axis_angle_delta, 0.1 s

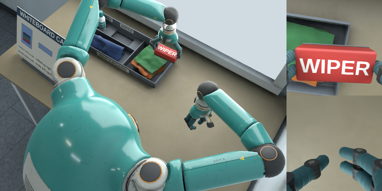R 416 -115 139, 0 -1 -100, -97 26 -1, 15, tips 0 -16 145, 12 15 146, -12 15 147. L 566 246 137, 8 3 -100, 39 -92 0, 106, tips 0 63 146, 12 -59 147, -12 -60 147. Base. Camera -132 -414 1264, 34 40 -85, 79 -62 3

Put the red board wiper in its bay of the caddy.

right position: 0.0 0.0 0.0; gripper: 1.5; thumb: 0.0 0.0 0.0; index: 0.0 0.1 0.0; middle: 0.0 0.0 0.0
left position: -1.3 4.7 0.1; rotation: 0.12 0.26 -0.96 1.0; gripper: 9.1; thumb: 0.0 -1.7 0.2; index: 0.0 1.3 0.1; middle: 0.0 1.4 0.1
